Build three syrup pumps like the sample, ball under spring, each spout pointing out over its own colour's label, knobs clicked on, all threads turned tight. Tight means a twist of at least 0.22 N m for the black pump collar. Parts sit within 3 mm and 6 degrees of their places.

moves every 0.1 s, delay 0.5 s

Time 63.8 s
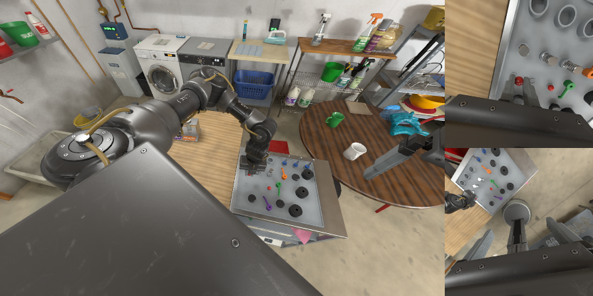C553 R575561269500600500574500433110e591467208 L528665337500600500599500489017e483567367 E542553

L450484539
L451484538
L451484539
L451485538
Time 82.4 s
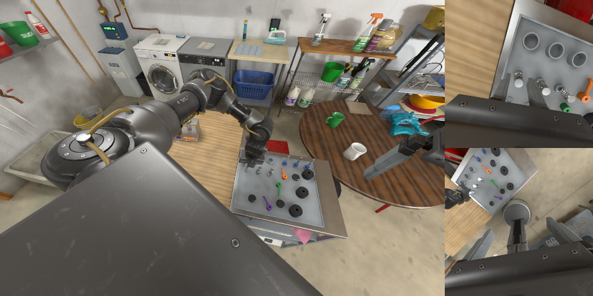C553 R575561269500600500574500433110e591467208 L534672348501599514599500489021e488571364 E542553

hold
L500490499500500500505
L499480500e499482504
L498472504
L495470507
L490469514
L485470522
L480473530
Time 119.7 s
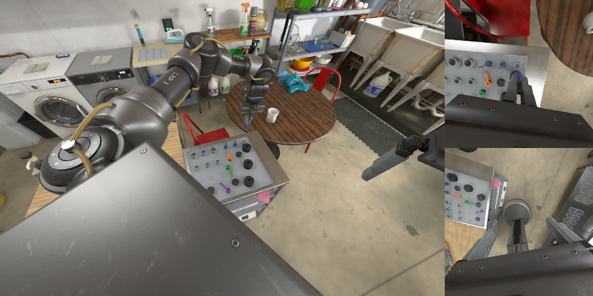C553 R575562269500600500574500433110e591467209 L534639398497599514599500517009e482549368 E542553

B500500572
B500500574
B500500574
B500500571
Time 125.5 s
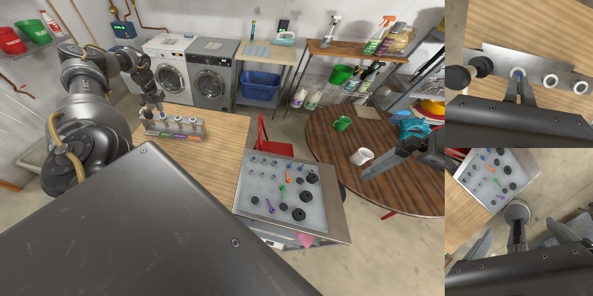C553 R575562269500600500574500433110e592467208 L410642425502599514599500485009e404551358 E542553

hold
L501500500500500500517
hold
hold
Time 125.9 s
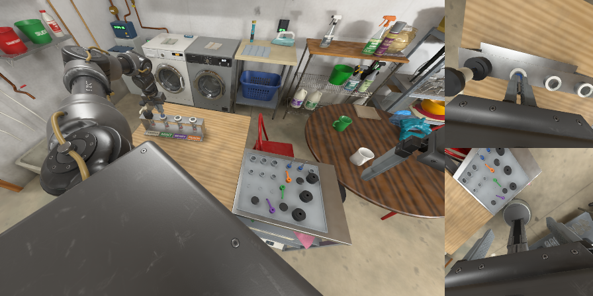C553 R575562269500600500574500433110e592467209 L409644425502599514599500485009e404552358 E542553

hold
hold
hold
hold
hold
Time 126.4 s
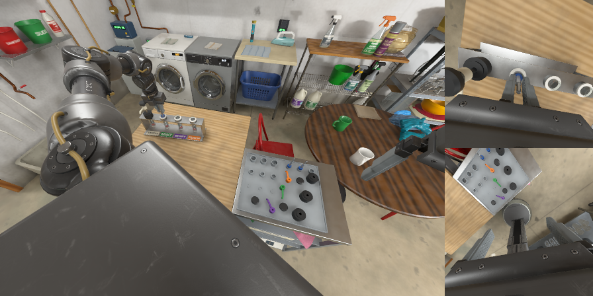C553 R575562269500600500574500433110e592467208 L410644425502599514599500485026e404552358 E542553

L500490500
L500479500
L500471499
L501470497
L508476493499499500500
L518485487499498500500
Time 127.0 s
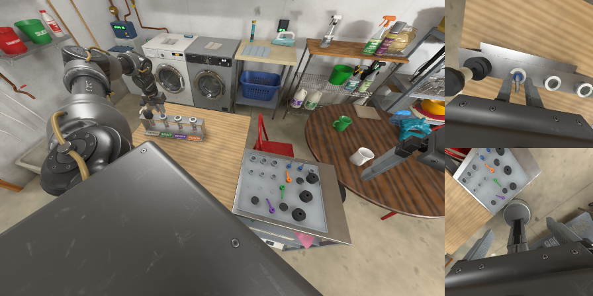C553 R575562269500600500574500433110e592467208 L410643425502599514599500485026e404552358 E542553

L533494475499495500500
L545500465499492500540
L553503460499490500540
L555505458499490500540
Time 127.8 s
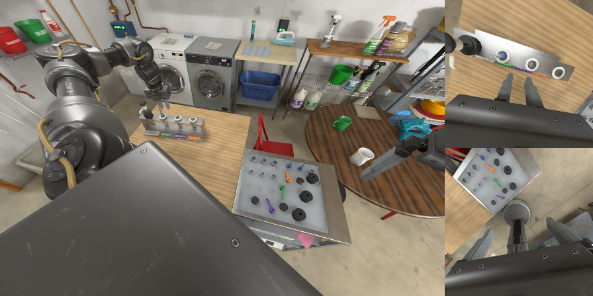C553 R575562269500600500574500433110e592467208 L428630411500599514600500496031e397549353 E542553

L556506457498490499500e536491521
L555506457497490499500
L555506457497490499500
L556507457498490500500
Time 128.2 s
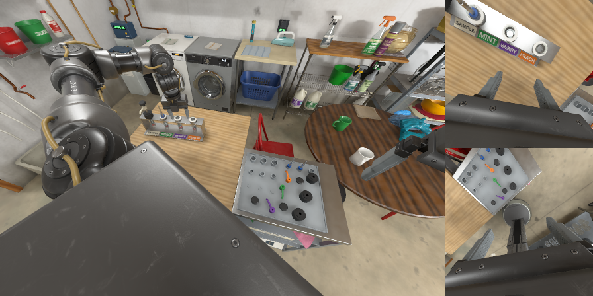C553 R575562269500600500574500433110e592467209 L451633394499599512599500510067e402548357 E542553

L555506458498490500500e564492519
L556506458498490499500e571487514
L555505458498490499500e572490509
L554505457498490499500e571499504
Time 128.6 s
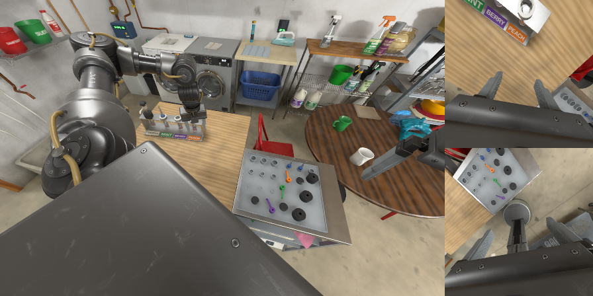C553 R575562269500600500574500433110e592467209 L474635376498599510597500525067e419545366 E542553

L554505457498490499500e570503499
L554506458498490499500e570506493
L555505459499489499500e571504487
L554507459499489499500
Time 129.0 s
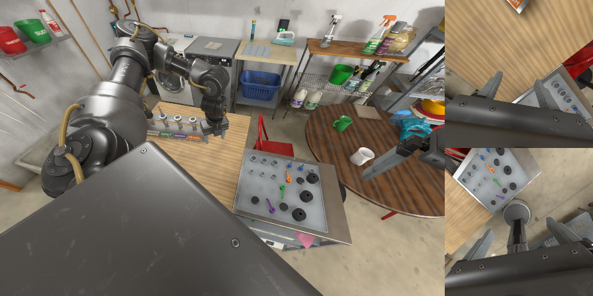C553 R575562269500600500574500433110e591467208 L497637359497600508592500538067e448541372 E542553

L554507459499490499500
L554508458498491499500
L554509458499490499500
L553511459499490499500e554511467
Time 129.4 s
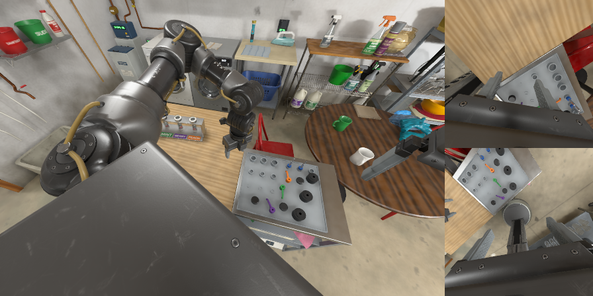C553 R575562269500600500574500433110e591467208 L520639341497600505585500552067e479543369 E542553

L553513460499490498500
L553514461499490498500
L550516462499491499500
L547518465499492499500
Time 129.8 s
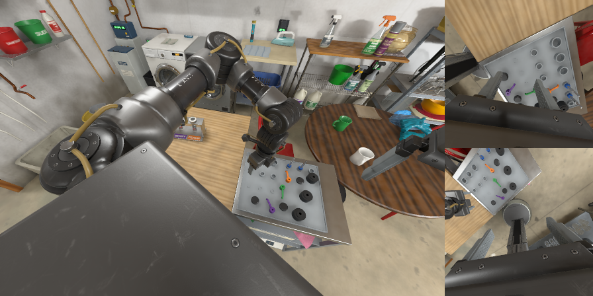C553 R575562269500600500574500433110e591467208 L542643324497600503577500564067e504548358 E542553

L541520469500492498500
L535521474500493498500
L529522479500494499500e521516465
L525524482500494499500e516518468
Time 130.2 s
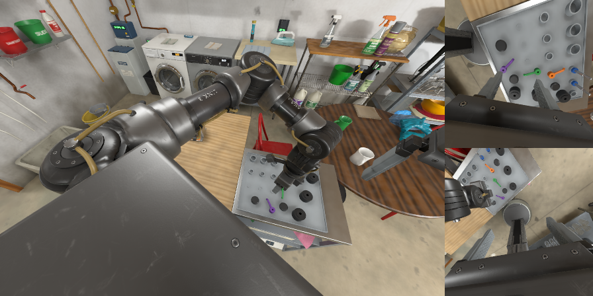C553 R575562269500600500574500433110e591467208 L564649307498600501567501574067e524555342 E542553

L520526486500495498500e509524475
L514528491500495498500e506525480
L508526495
L504523498
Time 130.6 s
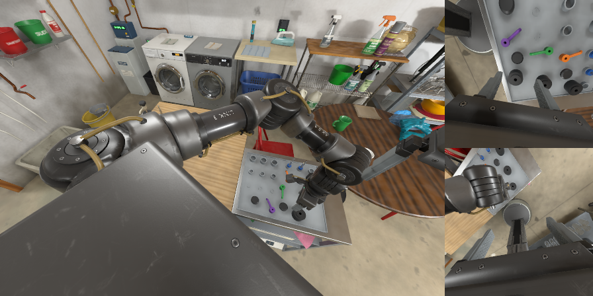C553 R575562269500600500574500433110e591467208 L580658295498600501559500581067e536563325 E542553

L501515500500500500500
L500507500
L500502501
L499501500
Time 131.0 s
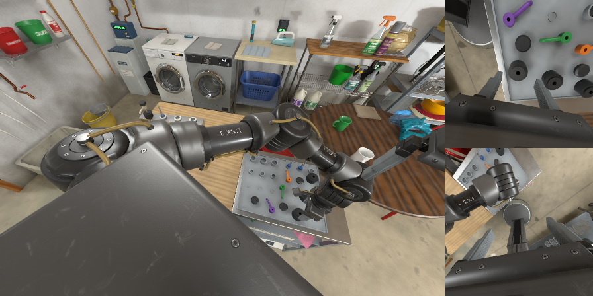C553 R575562269500600500574500433110e591467208 L586669290500600500553500585067e539572316 E542553

hold
hold
hold
L499508500
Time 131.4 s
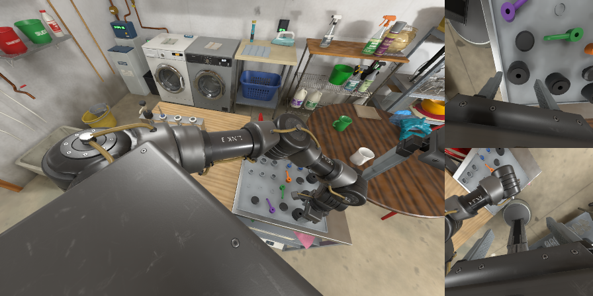C553 R575562269500600500574500433110e591467208 L587673290500600500553500585067e539575313 E542553

L498517500
L498520500
L499516500e496516495
L499509500e496512498
hold
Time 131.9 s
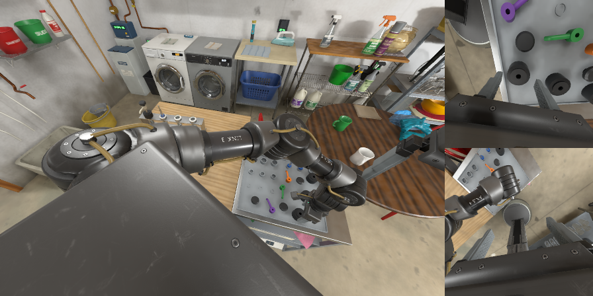C553 R575562269500600500574500433110e591467208 L587673290500600500553500585067e539576313 E542553

hold
L500500500500500500478
hold
hold
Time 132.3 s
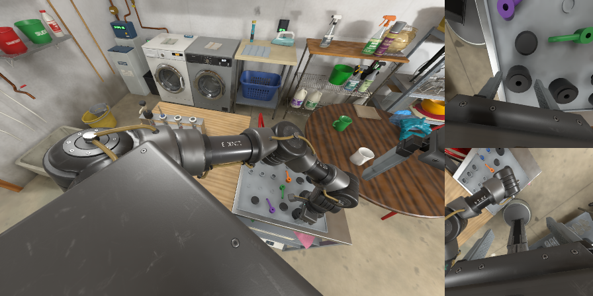C553 R575562269500600500574500433110e591467208 L586681290500600500553500585067e538582311 E542553

hold
hold
hold
L500499500500500500493
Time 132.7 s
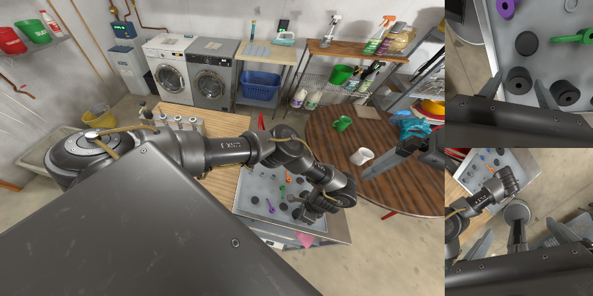C553 R575562269500600500574500433110e591467208 L586681290500600500553500585056e538582311 E542553

L500499500500500500504
hold
hold
L500500500
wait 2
L498491501
L495482503500499500500
L487475511500496500500
L477473519500494500500
L466471528500492500500
L458472535500491500500e470477554
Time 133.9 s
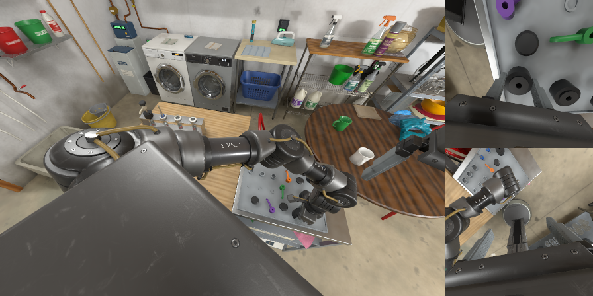C553 R575562269500600500574500433110e591467208 L586681290500600500553500585050e538581312 E542553

L452476539499490500500e465473554
L449478540499490501500e459477551
L448480541500490501500e457476546
L448482541500490501500e456472541
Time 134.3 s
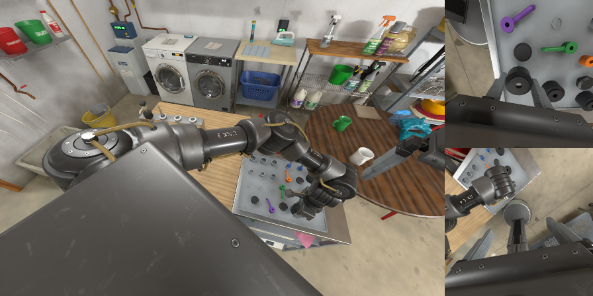C553 R575562269500600500574500433110e591467209 L579670296500600501548499588050e531575328 E542553

L448483541500490501500
L448483542499490501500
L448484542499490501500
L448484542500489500500
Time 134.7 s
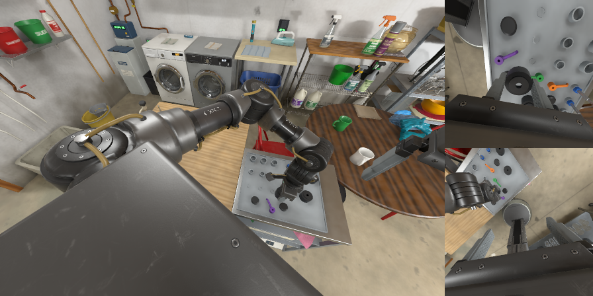C553 R575562269500600500574500433110e592467208 L559660312501600500535499594050e515565349 E542553

L449484541500489500500e437483521
L449483541500490501500e436481516
L449482541500490501500e434482511
L449483541500490500500
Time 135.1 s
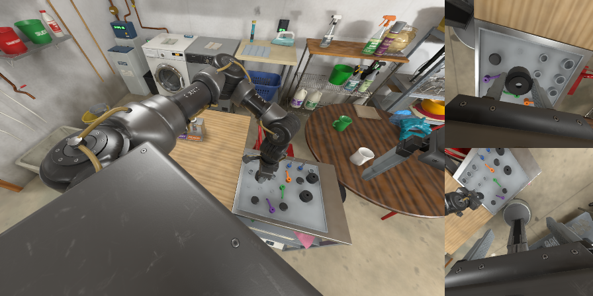C553 R575562269500600500574500433110e591467208 L538653329500600500521500598050e491557365 E542553

L449483542500490500500
L448484542500490501500
L449484541500490501500
L450483541501490500500e445491488
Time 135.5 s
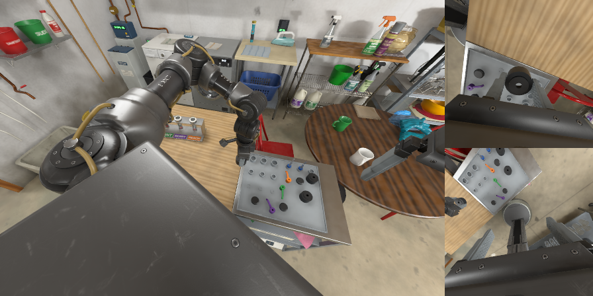C553 R575562269500600500574500433110e592467208 L516646347500600500505500600050e464550372 E542553

L450483541501490500500
L449482541500490501500e457491485
L449483541500490501500e463492485
L449483542501490500500e468495485
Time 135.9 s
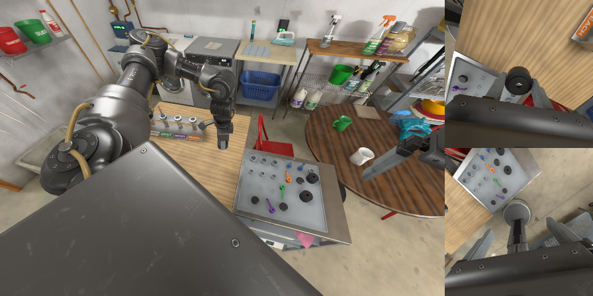C553 R575562269500600500574500433110e592467208 L495639365500600500491500600050e436546371 E542553

L449483542501490501500e476497488
L449483542500489501500
L450483542500489501500
L450484542501490501500
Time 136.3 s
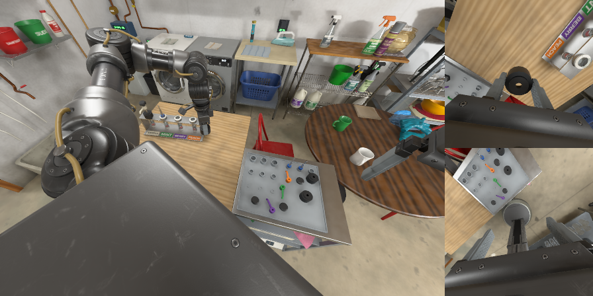C553 R575562269500600500574500433110e592467208 L473631382500600499476501597050e417543364 E542553

L449485542501490501500
L449487542501490501500
L453492540501491501500
L459497536501492502500e532495515
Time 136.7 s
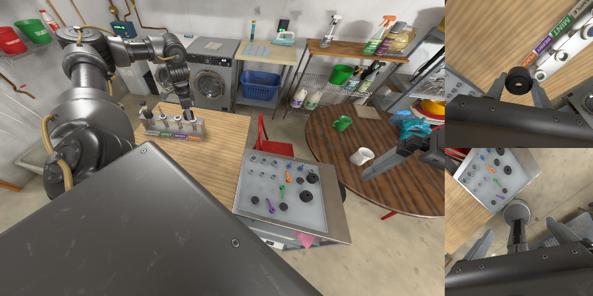C553 R575562269500600500574500433110e592467208 L452624400501600499461501592050e408542360 E542553

L466504530501493502500e539501517
L475509524501494501500
L485515515
L494517508
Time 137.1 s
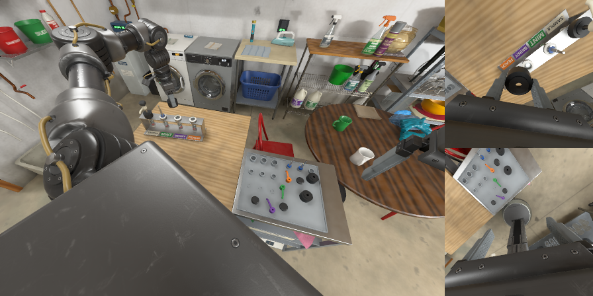C553 R575562269500600500574500433110e592467208 L430619417501600499449501586050e412541362 E542553

L498513503
L500507501
hold
L501500499
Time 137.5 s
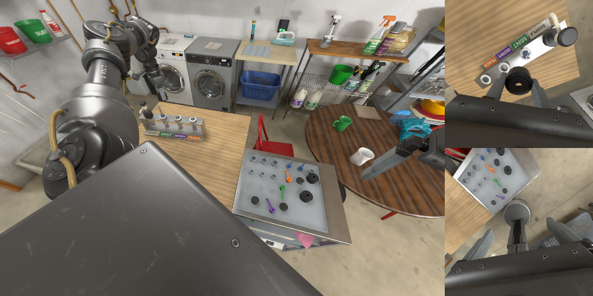C553 R575562269500600500574500433110e591467208 L416621428501600500440501580050e427545368 E542553

hold
hold
hold
L500500500
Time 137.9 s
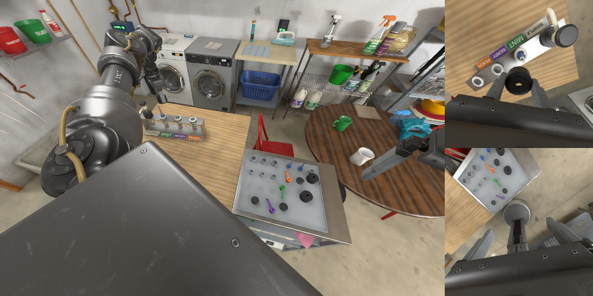C553 R575562269500600500574500433110e592467208 L416626429500600500440500580050e429547369 E542553

hold
hold
hold
L498500498500494500500
L494501496500485500500
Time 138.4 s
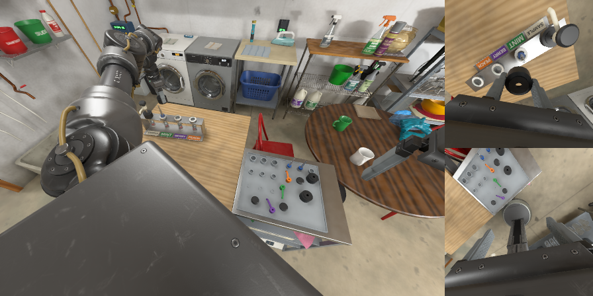C553 R575562269500600500574500433110e591467208 L416626429500600500440500580050e428547369 E542553

L488503492500473500500
L484505490500462500500
L486508491500455500500
L490512493500452500500e486507495
